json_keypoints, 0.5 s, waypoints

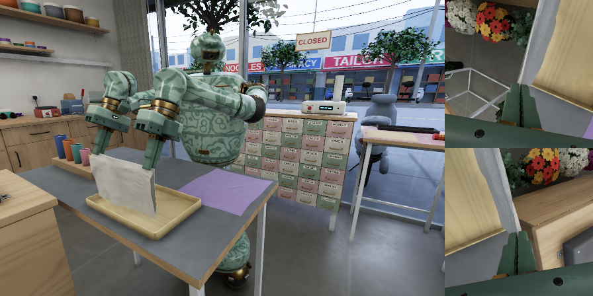R 666 -96 172, 44 -11 -89, 87 -18 46, 2. L 709 117 169, 43 -10 -90, -88 17 -44, 2. Base. Camera 1085 437 346, -90 -33 -28, -34 94 -1
{"right": {"points": [612.5, -83.0, 278.2, 656.4, -94.5, 166.6, 675.3, -98.3, 176.6]}, "left": {"points": [657.6, 129.1, 277.0, 699.7, 118.7, 164.6, 719.1, 115.0, 174.3]}, "base": [0.0, 0.0, 0.000]}

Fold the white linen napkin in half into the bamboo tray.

{"right": {"points": [624.9, -79.4, 275.0, 673.3, -92.0, 165.5, 690.4, -95.5, 175.3]}, "left": {"points": [669.0, 133.7, 273.8, 714.4, 123.2, 162.5, 735.6, 119.3, 174.3]}, "base": [0.2, 0.1, 0.000]}
